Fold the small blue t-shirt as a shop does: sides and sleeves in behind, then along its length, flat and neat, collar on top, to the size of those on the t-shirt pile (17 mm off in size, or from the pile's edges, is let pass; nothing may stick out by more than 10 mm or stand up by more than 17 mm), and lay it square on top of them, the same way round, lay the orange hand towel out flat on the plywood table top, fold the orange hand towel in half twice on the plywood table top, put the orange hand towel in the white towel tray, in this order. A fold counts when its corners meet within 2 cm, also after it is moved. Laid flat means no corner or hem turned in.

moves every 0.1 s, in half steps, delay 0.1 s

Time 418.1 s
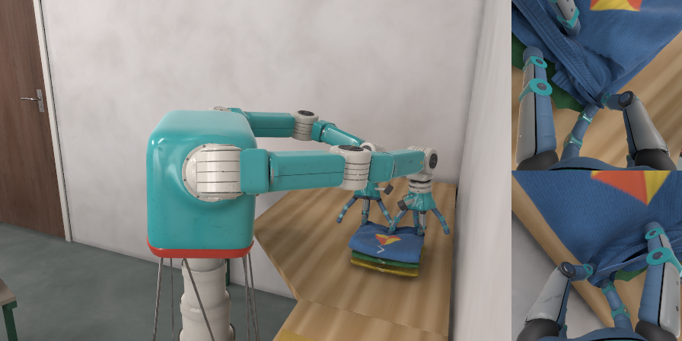C516 R617627522508600500510499600000t500492621i578500620m500505619r424500622e554567479 L583629539487593465468462413000t500509622i585500618m500495619r424500622e543567612

hold
hold
hold
hold
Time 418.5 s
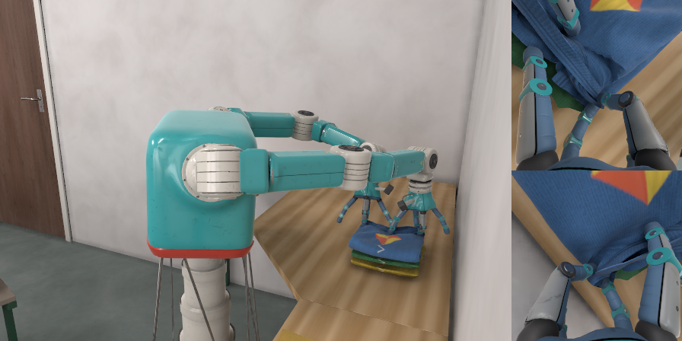C516 R617627522508600501509498600000t500492621i578500620m500505619r424500622e554568479 L583629539487593465468462413000t500509622i585500618m500495619r424500622e543567612

hold
hold
hold
hold
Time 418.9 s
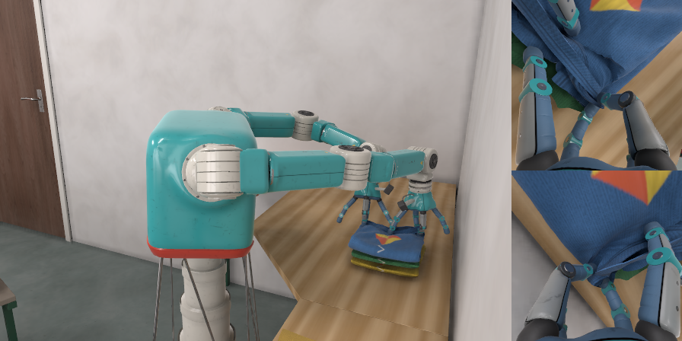C516 R617627522508600501509498600000t500492621i578500620m500505619r424500622e554568479 L583629539487593465468462413000t500509622i585500618m500495619r424500622e543567612

hold
hold
hold
hold
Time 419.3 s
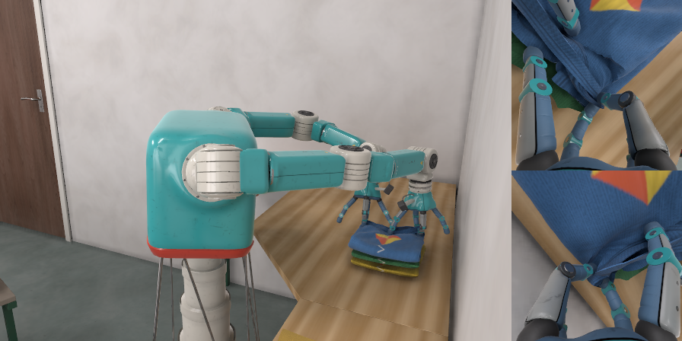C516 R617627522508600501509498600000t500492621i578500620m500505619r424500622e554568479 L583629539487593465468462413000t500509621i585500618m500495619r424500622e543567612

hold
hold
hold
hold
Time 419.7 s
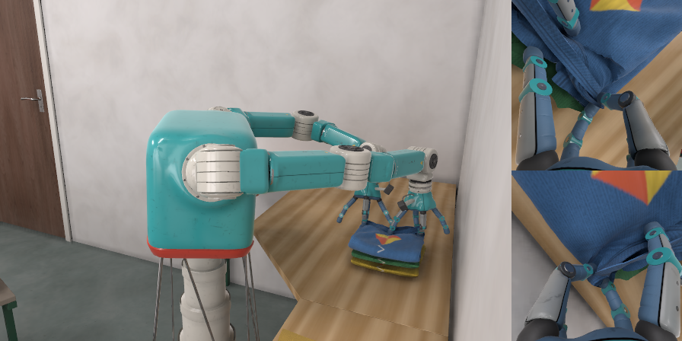C516 R617627522508600501509498600000t500492621i578500620m500505619r424500622e554568479 L583629539487593465468462413000t500509621i585500618m500495619r424500622e543567612

hold
hold
hold
hold
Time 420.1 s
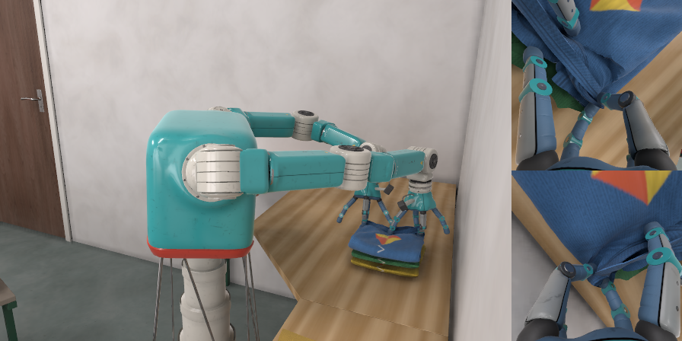C516 R617627522508600501509498600000t500492621i578500620m500505619r424500622e554568479 L583629539487593465468462413000t500509621i585500618m500495619r424500622e543567612

hold
hold
hold
hold
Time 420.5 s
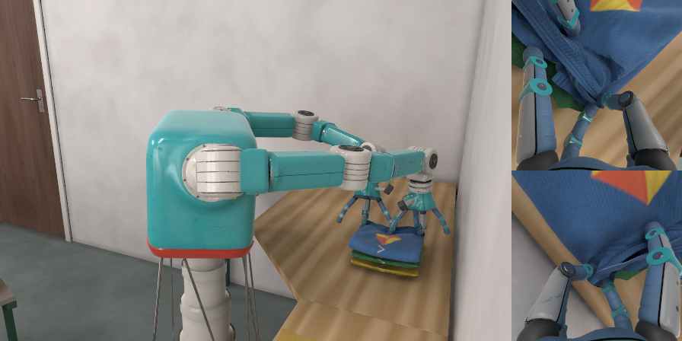C516 R617627522508600501509498600000t500492621i578500620m500505619r424500622e554568479 L583629539487593465468462413000t500509621i585500618m500495619r424500622e543567612

hold
hold
hold
hold
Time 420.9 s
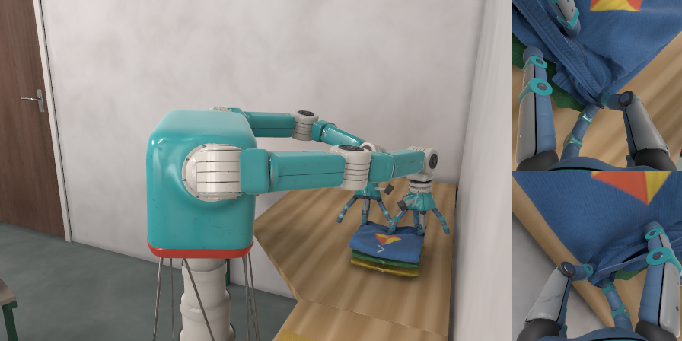C516 R617627522508600501509498600000t500492621i578500620m500505619r424500622e554568479 L583629539487593465468462413000t500509621i585500618m500495619r424500622e543567612

hold
hold
hold
hold
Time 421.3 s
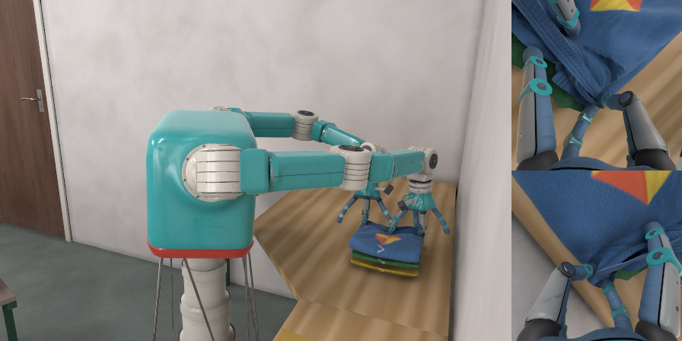C516 R617627522508600501509498600000t500492621i578500620m500505619r424500622e554568479 L583629539487593465468462413000t500509621i585500618m500495619r424500622e543567612

hold
hold
hold
hold
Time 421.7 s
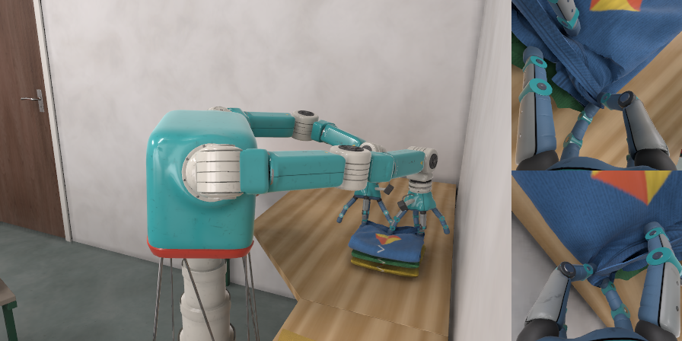C516 R617627522508600501509498600000t500492621i578500620m500505619r424500622e554568479 L583629539487593465468462413000t500509621i585500618m500495619r424500622e543567612

hold
hold
hold
hold
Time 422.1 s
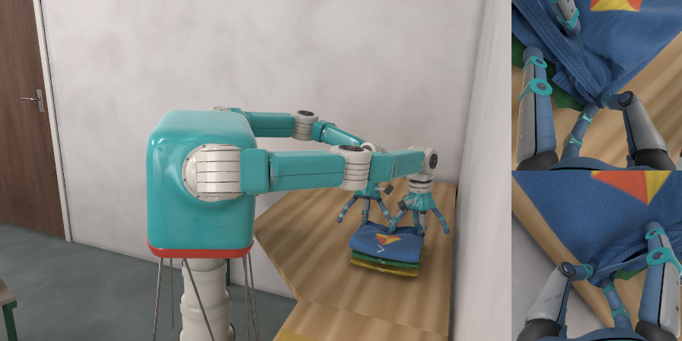C516 R617627522508600501509498600000t500492621i578500620m500505619r424500622e554568479 L583629539487593465468462413000t500509621i585500618m500495619r424500622e543567612

hold
hold
hold
hold
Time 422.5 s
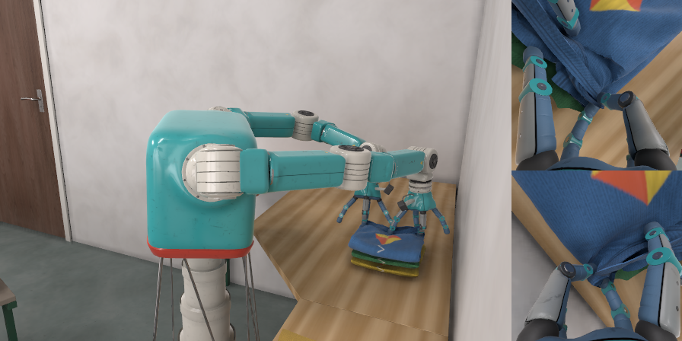C516 R617627522508600501509498600000t500492621i578500620m500505619r424500622e554568479 L583629539487593465468462413000t500509621i585500618m500495619r424500622e543567612

hold
hold
hold
hold
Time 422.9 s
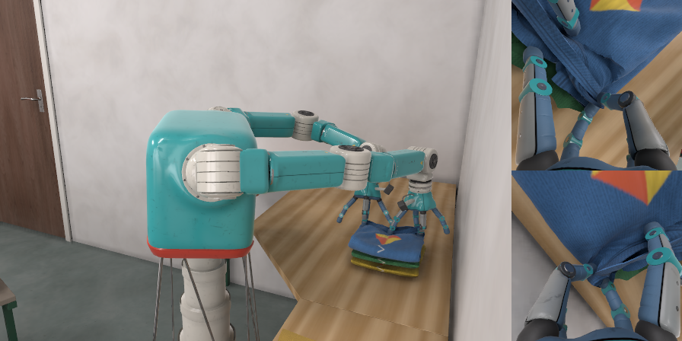C516 R617627522508600501509498600000t500492621i578500620m500505619r424500622e554568479 L583629539487593465468462413000t500509621i585500618m500495619r424500622e543567612

hold
hold
hold
hold
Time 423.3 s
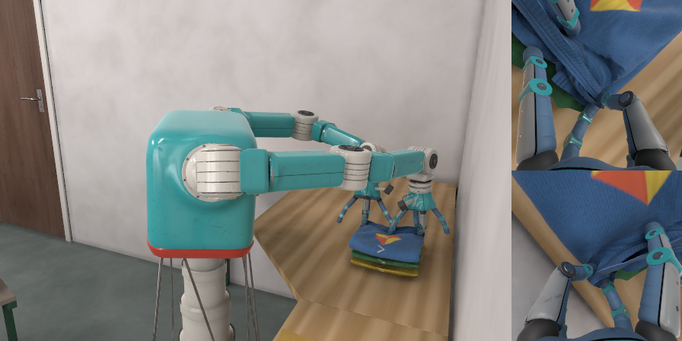C516 R617627522508600501509498600000t500492621i578500620m500505619r424500622e554568479 L583629539487593465468462413000t500509621i585500618m500495619r424500622e543567612

hold
hold
hold
hold
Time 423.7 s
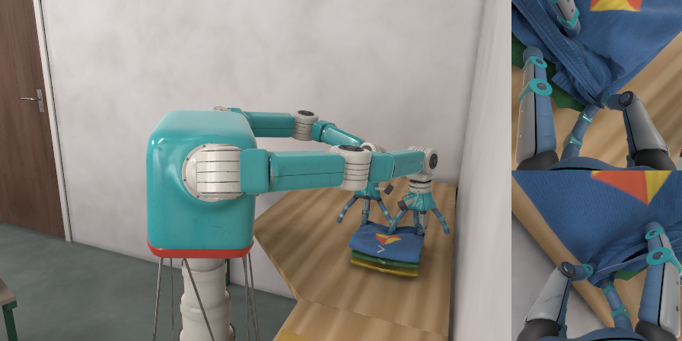C516 R617627522508600501509498600000t500492621i578500620m500505619r424500622e554568479 L583629539487593465468462413000t500509621i585500618m500495619r424500622e543567612

hold
hold
hold
hold
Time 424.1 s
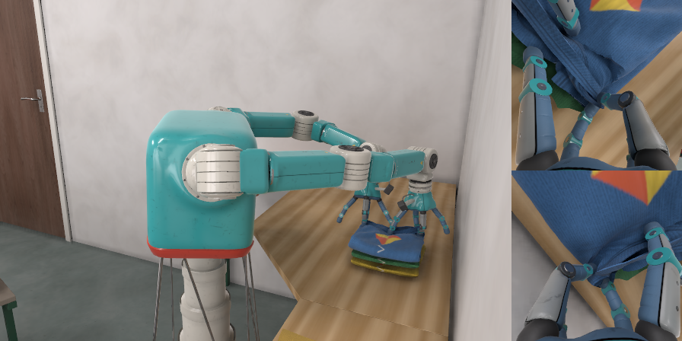C516 R617627522508600501509498600000t500492621i578500620m500505619r424500622e554568479 L583629539487593465468462413000t500509621i585500618m500495619r424500622e543567612

hold
hold
hold
hold
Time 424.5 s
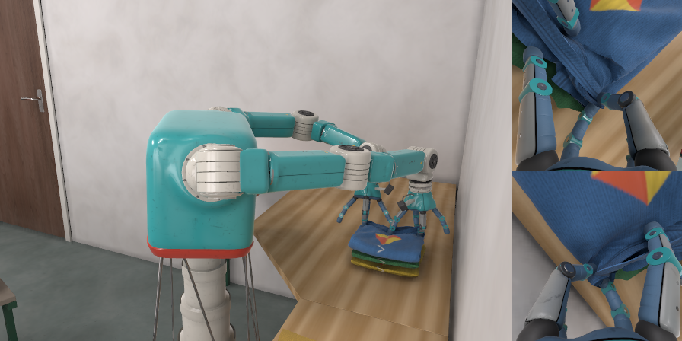C516 R617627522508600501509498600000t500492621i578500620m500505619r424500622e554568479 L583629539487593465468462413000t500509621i585500618m500495619r424500622e543567612

hold
hold
hold
hold
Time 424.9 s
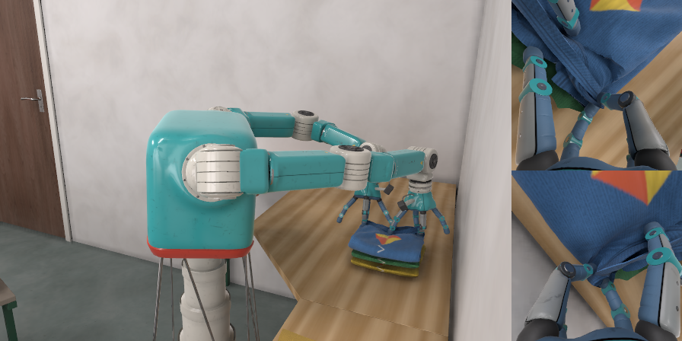C516 R617627522508600501509498600000t500492621i578500620m500505619r424500622e554568479 L583629539487593465468462413000t500509621i585500618m500495619r424500622e543567612

hold
hold
hold
hold
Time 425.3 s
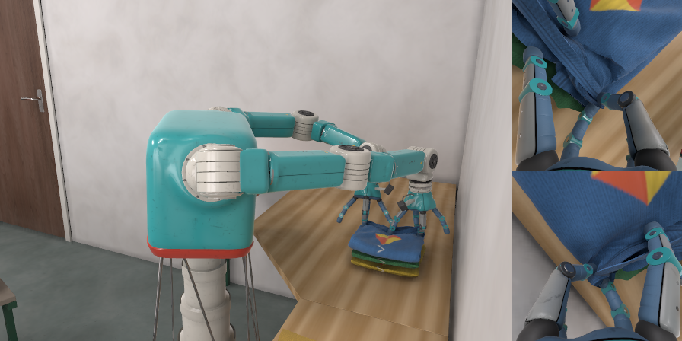C516 R617627522508600501509498600000t500492621i578500620m500505619r424500622e554568479 L583629539487593465468462413000t500509621i585500618m500495619r424500622e543567612

hold
hold
hold
hold
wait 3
